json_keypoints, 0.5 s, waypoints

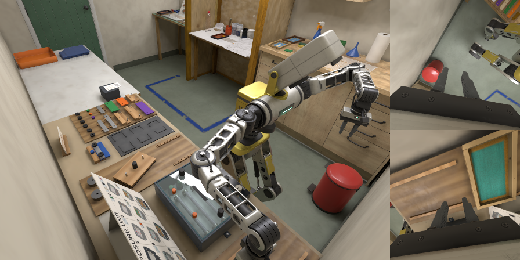R 410 -557 136, 0 1 -100, -10 -100 -1, 34. L 323 232 202, 0 -1 -100, -93 -37 0, 32. Base. Camera 503 -859 888, -60 49 -64, 63 78 1
{"right": {"points": [409.6, -557.7, 255.8, 412.2, -530.2, 136.0, 407.0, -583.7, 135.6]}, "left": {"points": [322.7, 232.6, 322.2, 298.5, 222.3, 202.2, 347.4, 241.6, 202.2]}, "base": [0.0, 0.0, 0.000]}

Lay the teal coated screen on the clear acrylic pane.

{"right": {"points": [417.2, -623.9, 226.6, 417.7, -596.7, 106.7, 417.6, -650.5, 106.6]}, "left": {"points": [322.9, 232.7, 322.1, 298.6, 222.3, 202.1, 347.5, 241.7, 202.1]}, "base": [-0.2, 0.0, 0.000]}
